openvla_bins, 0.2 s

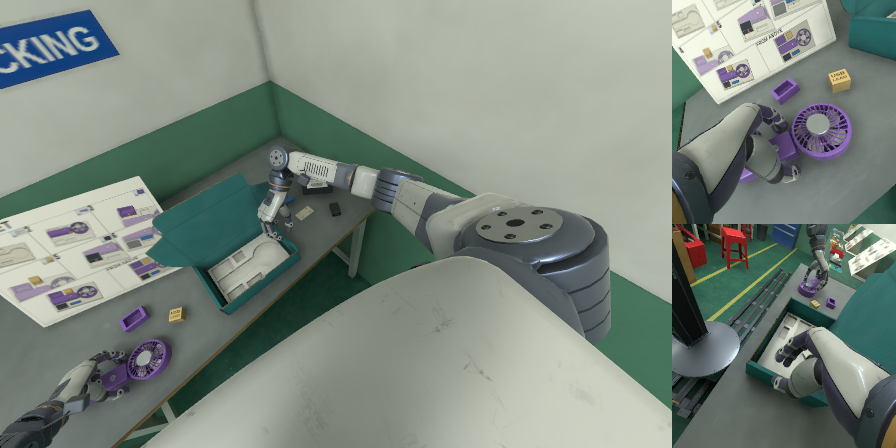R -162 26 724, 22 71 67, -69 60 -40, 20, tips 15 29 124, 24 64 126, 7 64 125, -10 40 66, -22 39 59. L -535 375 582, 18 45 88, 54 70 -47, 64, tips 15 -8 124, 23 -86 125, 6 -86 125, -10 -40 66, -21 -39 60. Base. Camera 1518, 0 -56 -83

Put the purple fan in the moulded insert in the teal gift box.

128 128 128 128 128 128 53 128 128 128 128 128 128 128 128 128 128 128 128 128 128 128 128 128 128 128 128 128 155 128 123 128 128 132 128 128 133 128 128 128 128 128 128 128 128 128 128
